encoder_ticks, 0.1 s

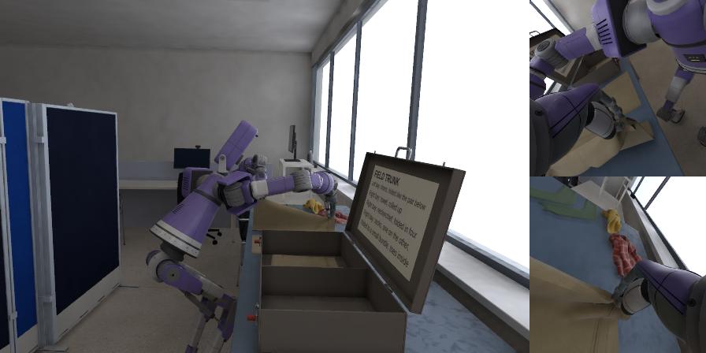R joints -34 137 58 71 122 -44 -19, 676 -234 84, -1 0 -100, 82 58 -1, 0, tips 12 48 121, 20 54 125, 3 57 126, -12 51 122. L joints 122 32 -60 117 117 -83 -25, 355 -5 183, -1 0 -100, 41 91 0, 0, tips 18 -45 122, 24 -58 125, 4 -58 125, -13 -54 122. Torso joints 283. Base. Camera -747 -1597 543, 58 81 -12, 82 -58 3
1662,3607,2712,2853,3435,1547,1826,0,12,48,121,20,54,125,3,57,126,-12,51,122,3431,2412,1365,3378,3382,1104,1766,0,18,-45,122,24,-58,125,4,-58,125,-13,-54,122,283,0,0,2048

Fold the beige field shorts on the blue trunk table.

1661,3607,2712,2853,3436,1547,1825,0,20,74,105,20,35,116,4,45,120,-12,51,122,3431,2410,1364,3378,3382,1104,1767,0,20,-73,106,20,-38,116,5,-48,120,-13,-54,122,283,-15,-21,2048
